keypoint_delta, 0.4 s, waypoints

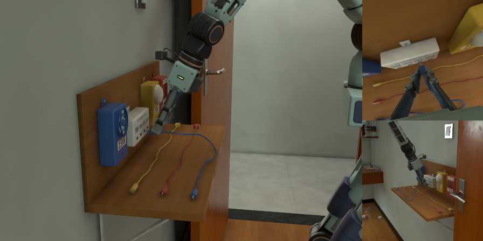R -59 273 1011, -43 90 8, 18 0 98, 17. Camera 368, 0 25 97, 100 0 0

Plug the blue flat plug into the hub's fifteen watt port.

R491500501503500516498500485
